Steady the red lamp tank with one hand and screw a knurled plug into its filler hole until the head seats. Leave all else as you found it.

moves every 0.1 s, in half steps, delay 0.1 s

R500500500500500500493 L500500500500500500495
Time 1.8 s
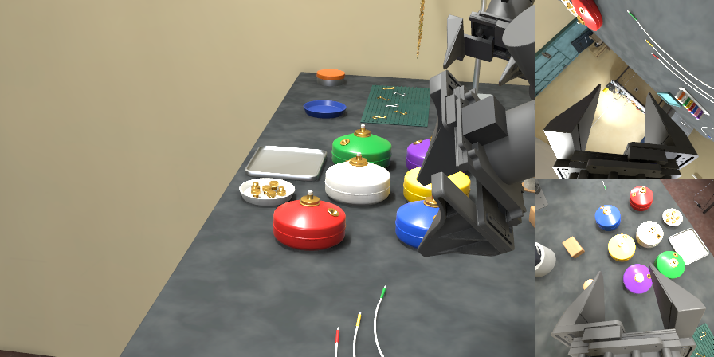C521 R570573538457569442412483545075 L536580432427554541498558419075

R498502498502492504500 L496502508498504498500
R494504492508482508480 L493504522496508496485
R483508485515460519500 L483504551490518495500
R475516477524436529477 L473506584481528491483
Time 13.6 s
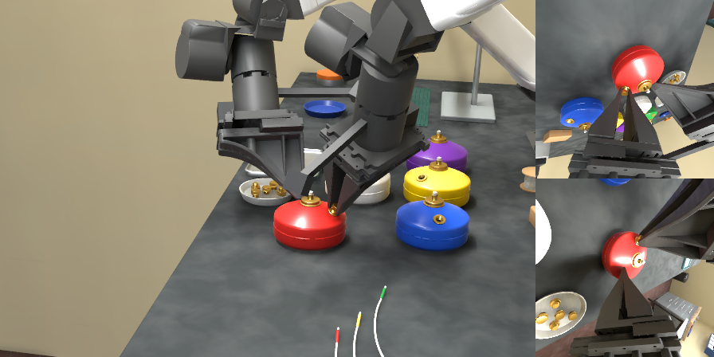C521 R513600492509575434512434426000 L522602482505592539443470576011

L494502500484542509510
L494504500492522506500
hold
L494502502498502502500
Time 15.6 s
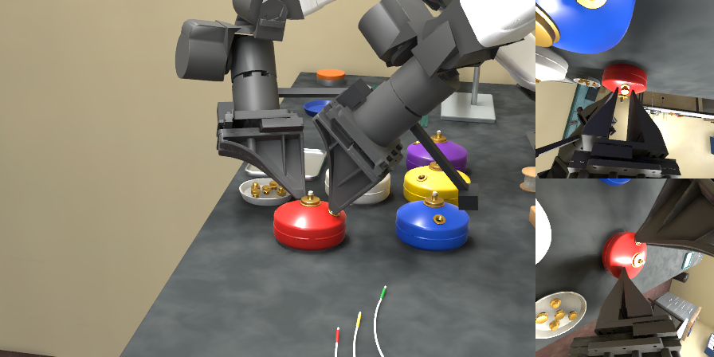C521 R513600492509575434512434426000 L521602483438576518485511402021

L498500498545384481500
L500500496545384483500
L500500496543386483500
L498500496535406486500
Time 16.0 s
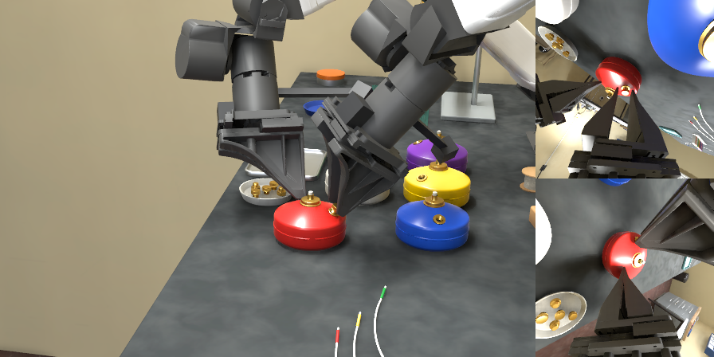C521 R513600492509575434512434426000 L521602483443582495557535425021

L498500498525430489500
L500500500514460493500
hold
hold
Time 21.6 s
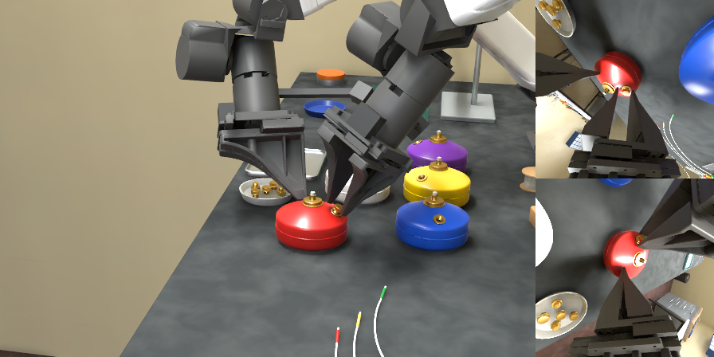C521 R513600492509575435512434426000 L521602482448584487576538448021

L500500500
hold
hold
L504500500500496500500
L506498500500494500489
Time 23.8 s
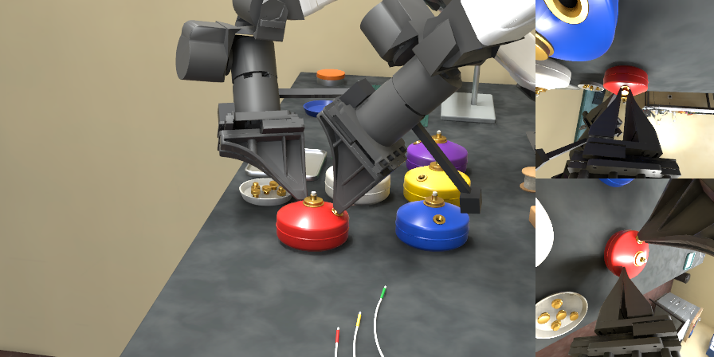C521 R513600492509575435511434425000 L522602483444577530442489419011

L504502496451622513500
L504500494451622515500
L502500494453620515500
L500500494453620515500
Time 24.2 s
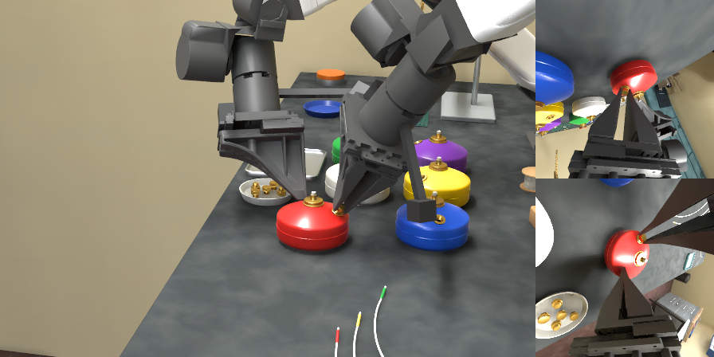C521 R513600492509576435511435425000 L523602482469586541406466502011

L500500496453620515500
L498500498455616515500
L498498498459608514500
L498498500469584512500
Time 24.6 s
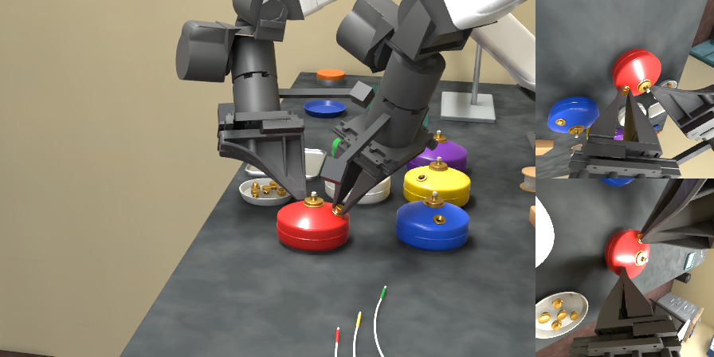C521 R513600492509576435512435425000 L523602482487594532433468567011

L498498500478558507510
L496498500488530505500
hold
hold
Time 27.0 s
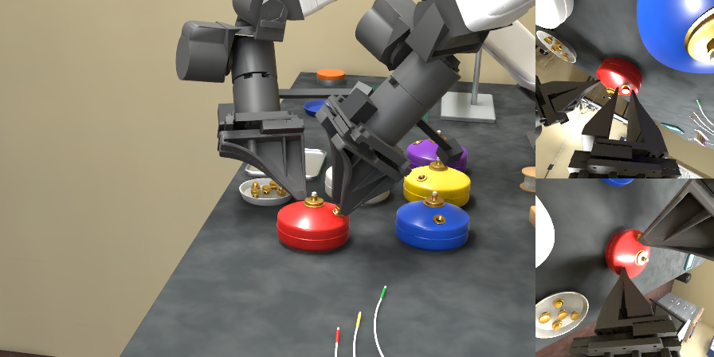C521 R513600492509576435511435425000 L522601483442581493554532423021

L500502498526434493500
L500500500516462495500
L500500500506482498500
hold
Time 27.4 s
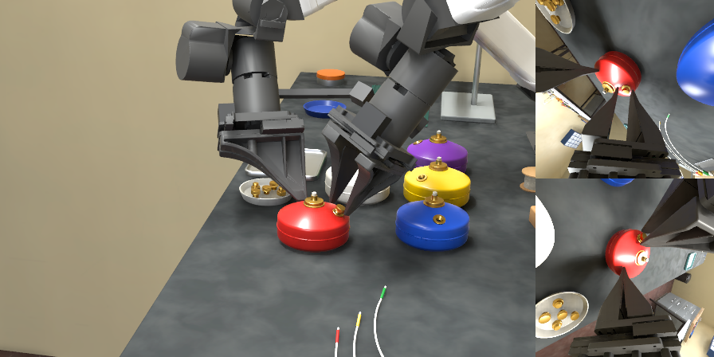C521 R513600492509576435511435425000 L522602482448584485576538447021

hold
L502500500500496500489
hold
L500500502494508502500
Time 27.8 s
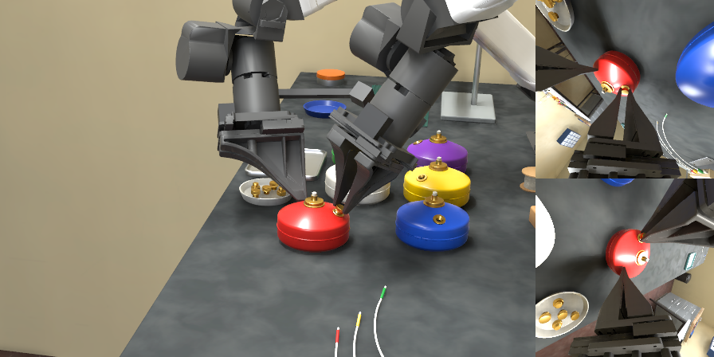C521 R513601492509576436511435425000 L522602482448584484577538448011

L500502502486528505500
L500502502476562507500
L502502502466590508500
L504504502456610509500
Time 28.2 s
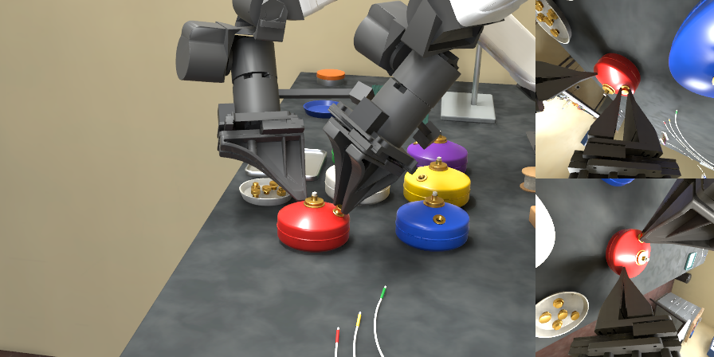C521 R513601492509576436511435425000 L522602482441580492553532421011

L504504502453618511500
L506504502451622511500
L506502502451624511500
L506502500451624511500
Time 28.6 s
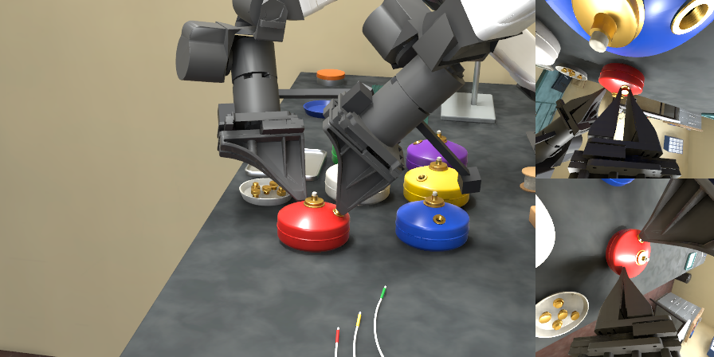C521 R513601492509576436511435425000 L522602483437576516479503402011

L506502498451622511500
L506502498451622511497
L504502496451622511500
L504502496453620511500
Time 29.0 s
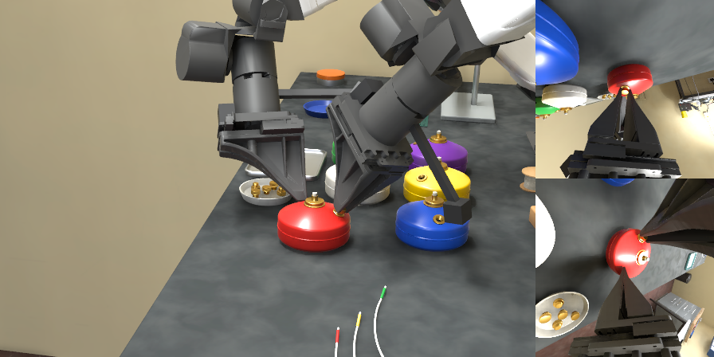C521 R513601492509576436511435425000 L523602483453581536417474451011

L504502496453620511500
L502500496453620513500
L500500496453620513500
L500500498453618511500
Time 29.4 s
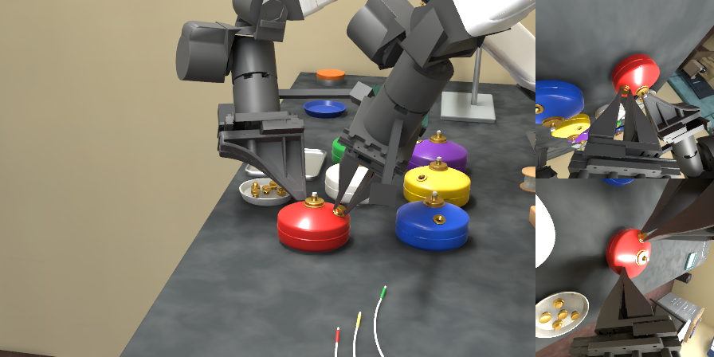C521 R513601492509576436511435425000 L523602482477590538413464532011

L498500498457610511500
L498500500468584508500
L498498502478558507510
L498498502488530505500
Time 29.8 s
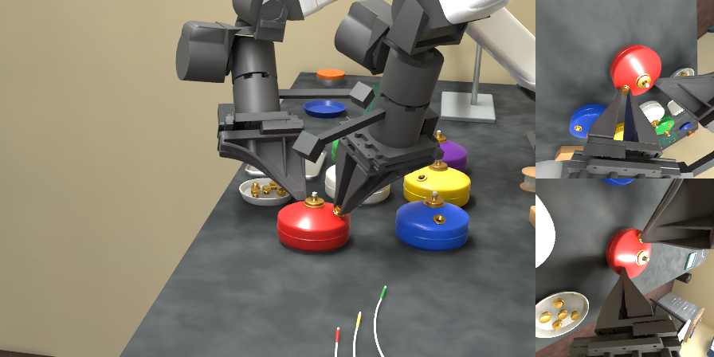C521 R513601492509576436511435425000 L523602482490596525449473582021

L498500500496508502500
L500500500508484498500
L500500500516460495500
L500500502528430492500
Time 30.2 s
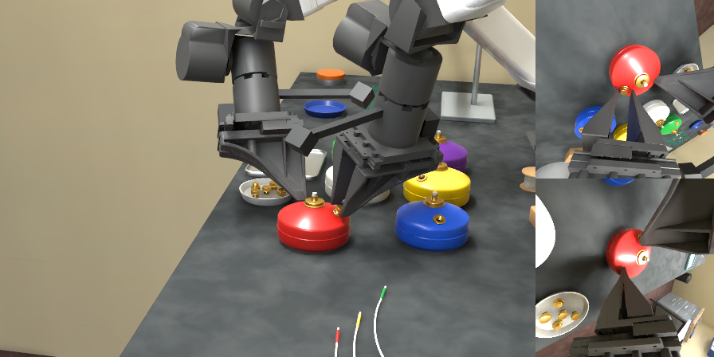C521 R513601492509576436511435425000 L523602482489596527443472577021

L498500502538406492500
L500498504543392489500
L500498502543390489500
L500498502545388489500
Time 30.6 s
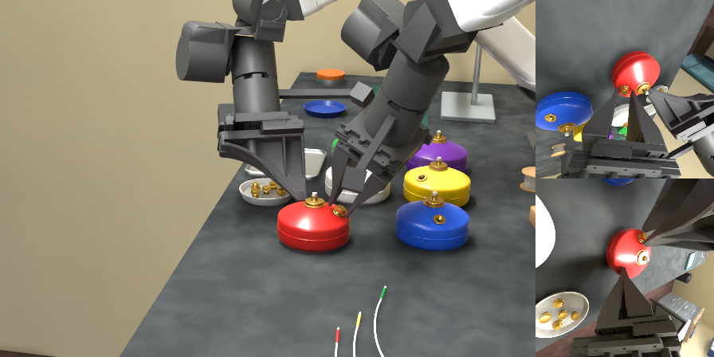C521 R513601492509576436511435425000 L523602482473588539409464518021

L500498502545386489500
L498498504545386489500
L498498504545386489500
L498500502545388489500
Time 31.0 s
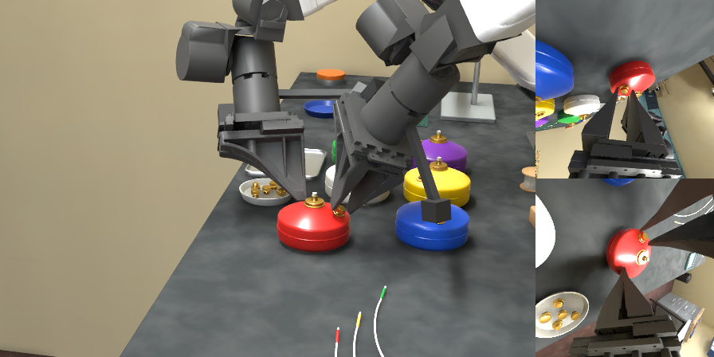C521 R513601492509576436511435425000 L523602483448579533427480434021

L496500500545386489500
L496498500545388489500
L496498500545386487500
L498500498545386487500
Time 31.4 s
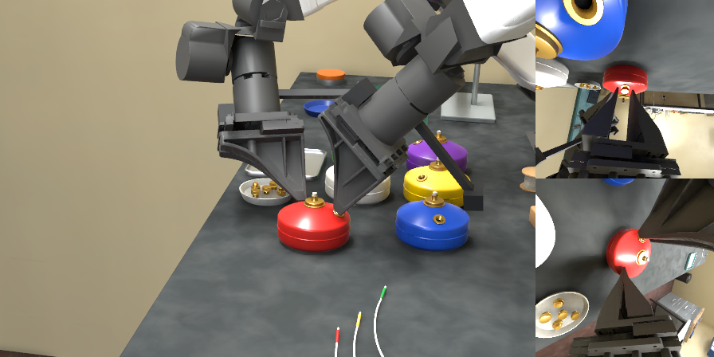C521 R513601492509576436511435425000 L523602483437576515482505402021

L498502498545386487500
L498500498543388489500
L498500498541392490500
L500500496536408492500
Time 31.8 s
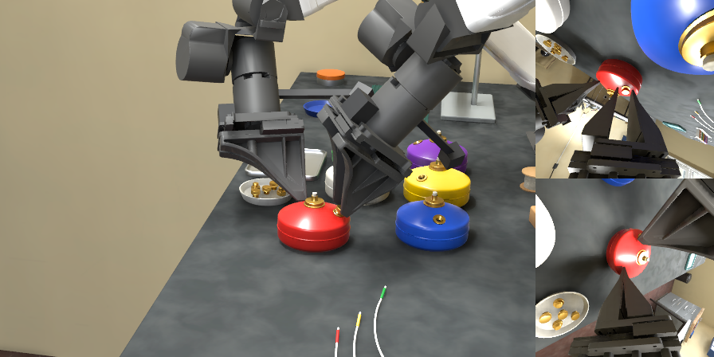C521 R513601492509576436511435425000 L522602483441580492552531421021

L500502496528432492500
L500500498516462495500
hold
hold
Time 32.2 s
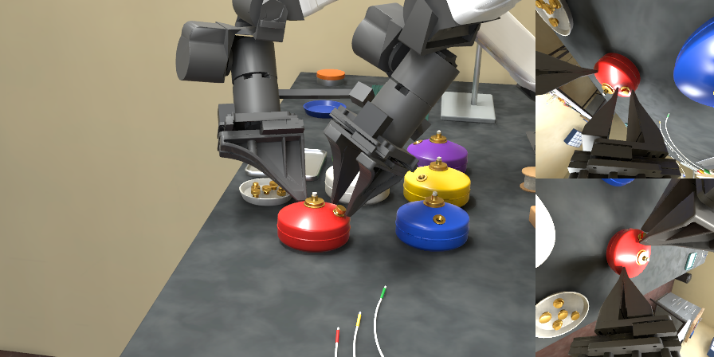C521 R513601492509576436511435425000 L522602482447584485575537445021

hold
L500502498500498500489
L498502496498500500500
L498502498494514502500
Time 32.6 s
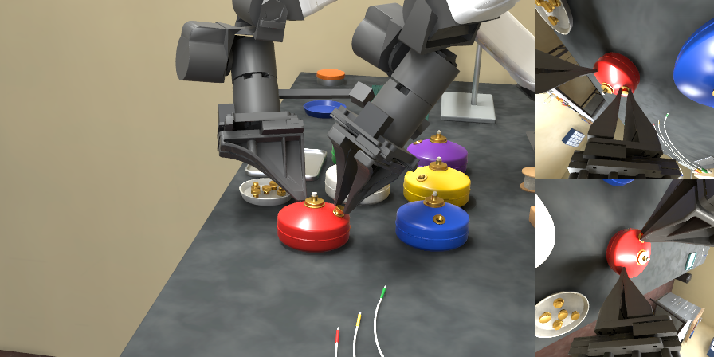C521 R513601492509576436511435425000 L522602482447584484575537445011

L500502500486532505497
L500502500474562505500
L500502500464588508500
L502502500457608511500
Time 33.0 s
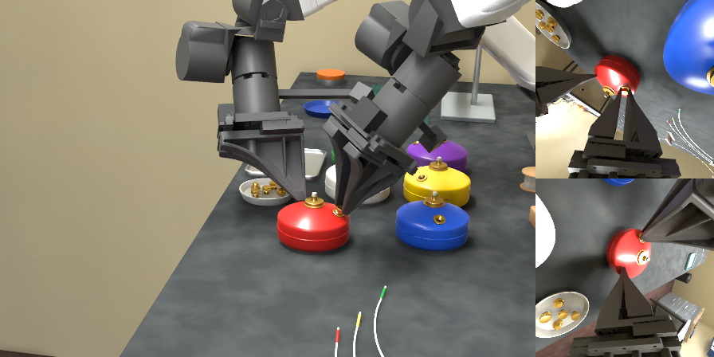C521 R513601492509576436511435425000 L522602482440580493549529418011

L502502500453618513500
L502502498451622513500
L504502498451622511500
L504502498451622511500
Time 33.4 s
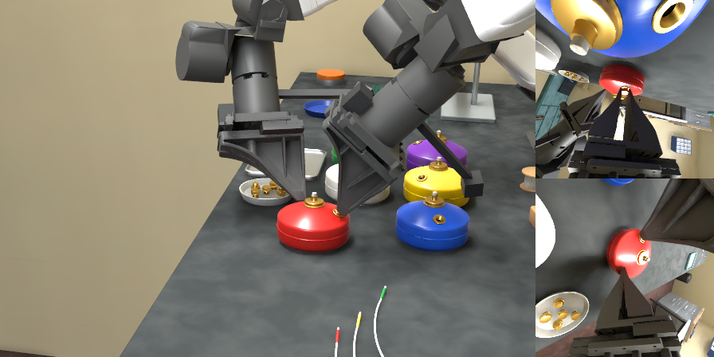C521 R513601492509576436511435425000 L522602482438577518474502403011

L504502498451622511500
L502502496451622511500
L502502496451622513500
L502500496453622513500
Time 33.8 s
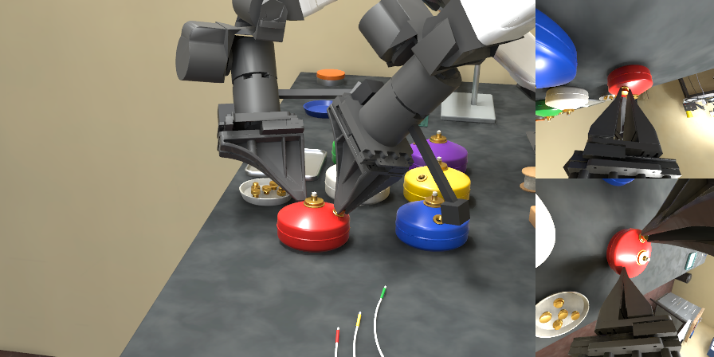C521 R513601493509576436511435425000 L523603482455581537415473455011

L500500496453620511500
L500500496453620511500
L500500498453618513500
L498500498455616513500
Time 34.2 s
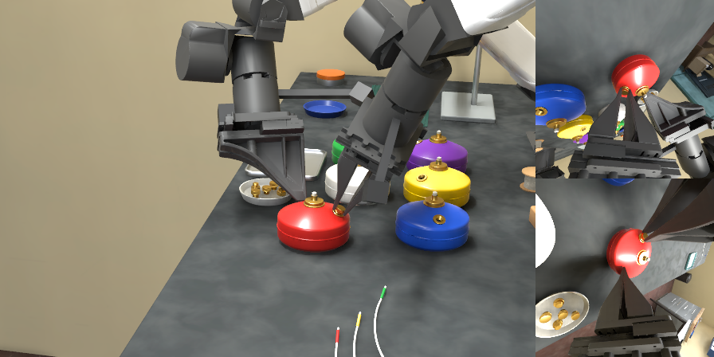C521 R513601493509576436511435425000 L523602482478590537414464537011

L498500498457608511500
L498500500466584508500
L498500500478558505510
L498500500488530503500
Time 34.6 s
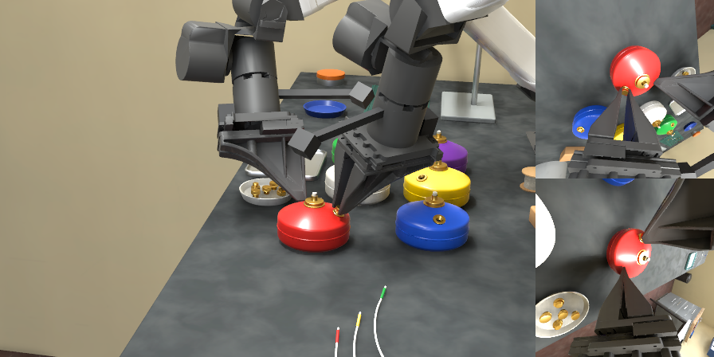C521 R513601492509576436511435425000 L523602481491597524452475584013

L500500502
hold
L498500500502498502500
L498500500508482500500
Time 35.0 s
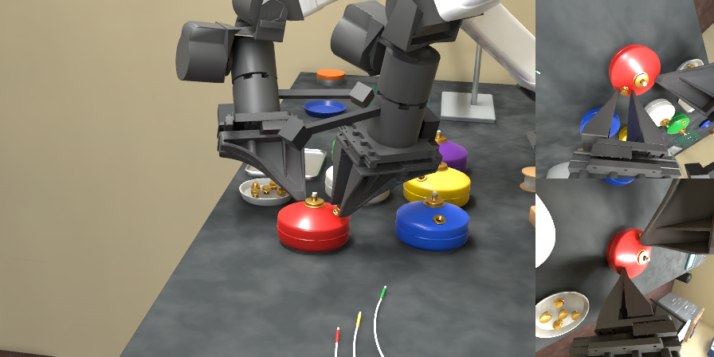C521 R513601492509576436511435425000 L523602481491597523456476587021

L500500500516458497500
L500500500528428492500
L500498500538404492500
L502498504543392489500
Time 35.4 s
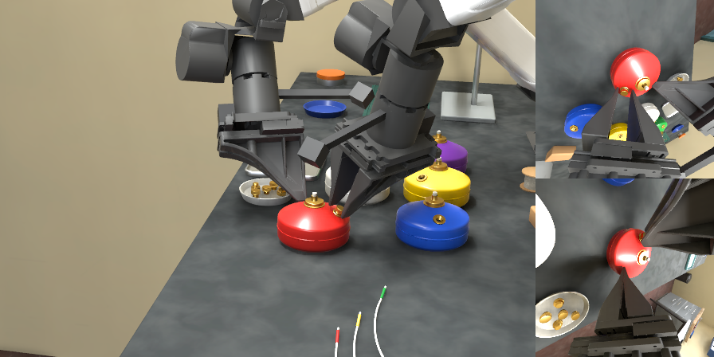C521 R513601492509576436511435425000 L523602482483593533425467557021

L500498502545388489500
L500500502545388489500
L498500502545388489500
L498498502545386489500
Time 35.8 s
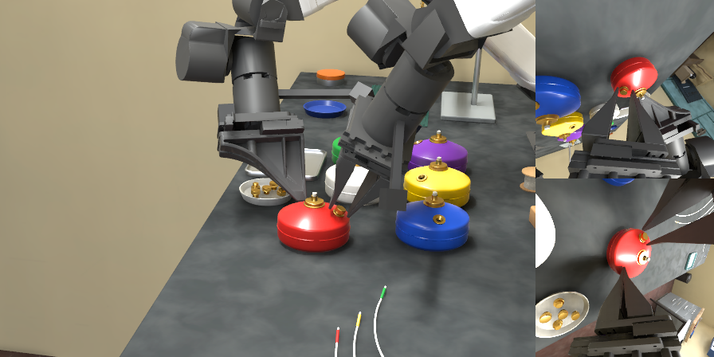C521 R513601492509576436511435425000 L523602482462584539407467481021

L498498502545386489500
L498500502545384489500
L496500500545386489500
L496498500545386489500
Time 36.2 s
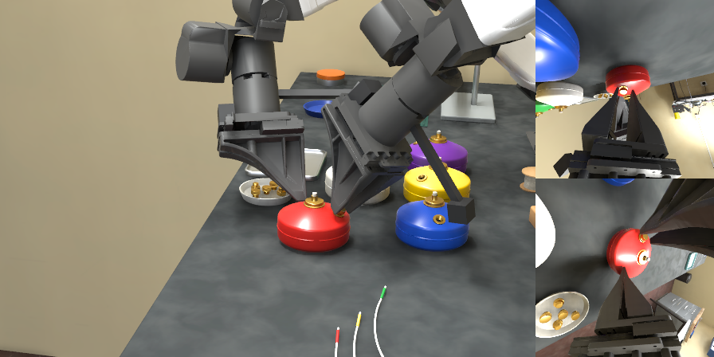C521 R513601492509576436511435425000 L523602482442577527446489416021

L496498500545386489500
L496500500545384489500
L498500498545386489500
L498500498545386489500
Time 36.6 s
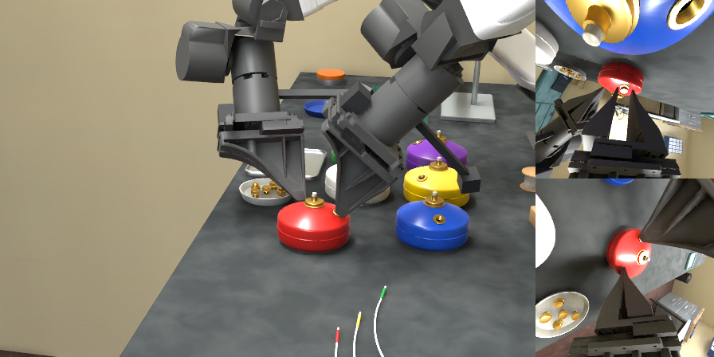C521 R513601492509576436511435425000 L522602482437577503518519403021

L500500498543388489500
L500502498535408490500
L500502496528432492500
L500500498516462497500
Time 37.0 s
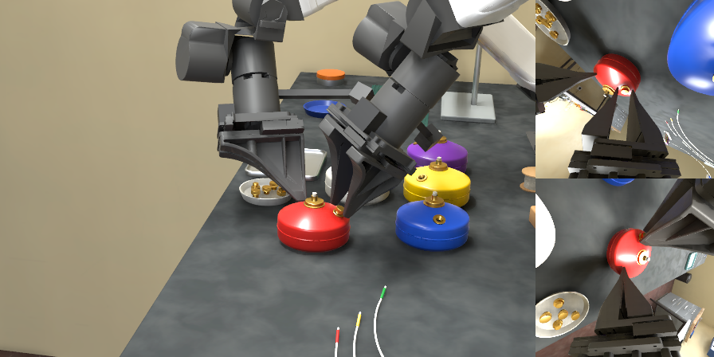C521 R513601492509576436511435425000 L522602482445583486570536438021

hold
hold
hold
L500500502500498500489
L502500502500500500500
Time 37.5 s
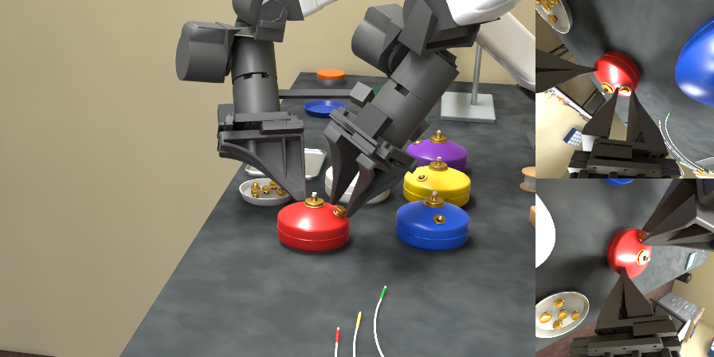C521 R513601492509576436511435425000 L522602482447583485574537444021

L500500502496512500500
L500500500488532503500
L502502502476562505500
L502502502464590508500
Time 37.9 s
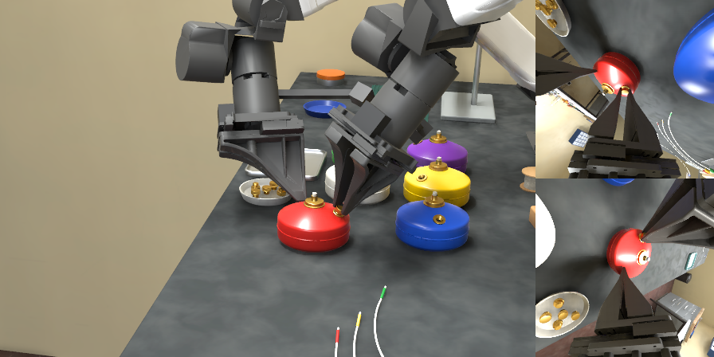C521 R513601493509576436511435425000 L522602482444582487566535434011

L502502502457608511500
L504502502453618511500
L506502500451622511500
L506502500451622511500
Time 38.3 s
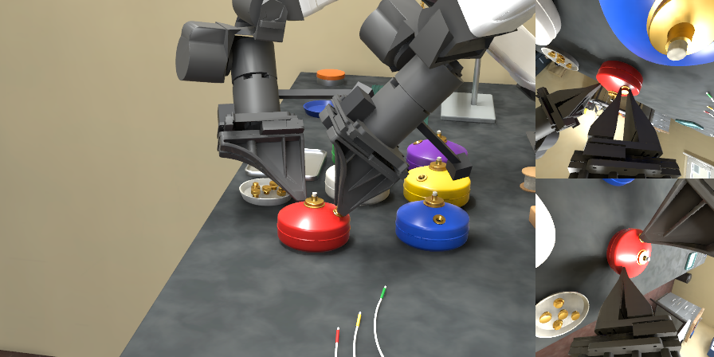C521 R513601492509576436511435425000 L522602482436577508504514401011

L506502498451620511500
L504502496451620511500
L502502496451620511500
L502502496451620513500
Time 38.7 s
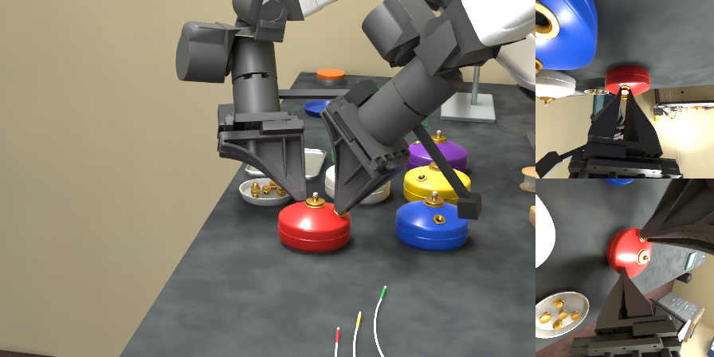C521 R513601492509576436511435425000 L523603482447579531432483428011

L502502496451622513500
L500500494451620513500
L500500494453620513500
L498500496453618513500
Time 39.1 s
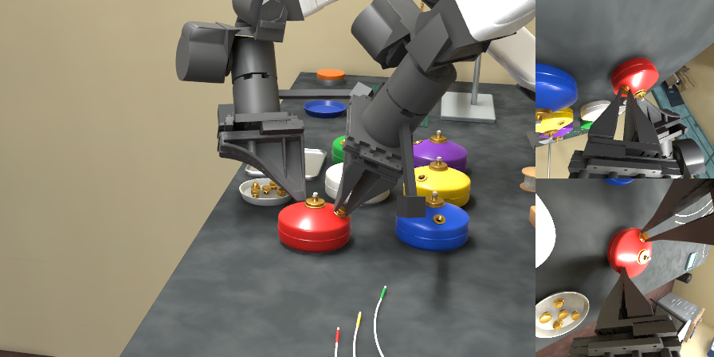C521 R513601493509576436512435425000 L523603482469587539407465505011

L496498498455616513500
L496498498457608513500
L496498500469582510500
L496498502478556507510
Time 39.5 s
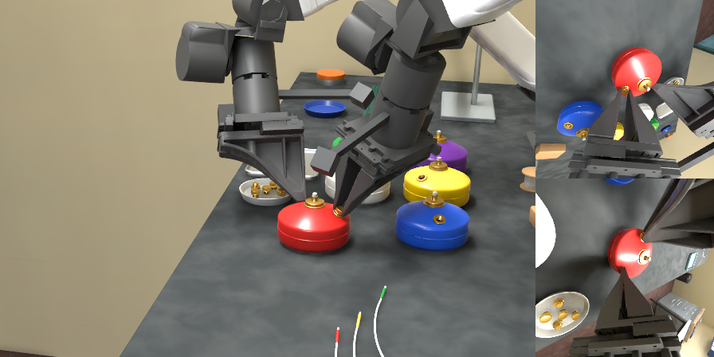C521 R513601493509576436512435425000 L523603481488595528440471574011

L496498502488530505500
hold
hold
L498500500502498500500
